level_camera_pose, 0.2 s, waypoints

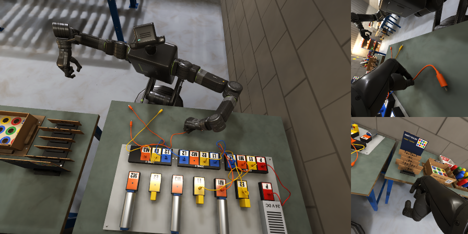R -495 757 655, 24 97 -9, -33 0 -94, 12, tips 18 27 106, 17 66 108, 7 43 74, -10 40 66, -21 39 59. L 145 893 391, -21 95 -23, 75 0 -67, 0, tips 15 -43 125, 17 -52 126, 6 -45 63, -10 -43 56, -22 -42 51. Base. Camera 1742, 7 88 47, 100 -8 0
R376689414524597491467500406012t500500500i500500500m500500500r500500500l500500500 L536723348479595477575500433000t500500500i500500500m500500500r500500500l500500500 B500500500

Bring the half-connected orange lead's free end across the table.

R376689414524597491467500406013l500500499 L542724351480595477576500435000t502475489i504525488
